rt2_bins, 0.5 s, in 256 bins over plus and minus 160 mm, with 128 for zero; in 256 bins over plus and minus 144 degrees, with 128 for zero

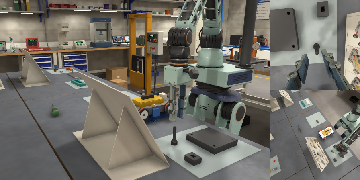R 488 254 124, -1 -1 -100, 98 19 -1, 36. Base. Camera 1074 888 442, -52 -82 -26, -84 54 0

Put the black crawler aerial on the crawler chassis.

0 130 127 115 128 128 128 189 128 128 128
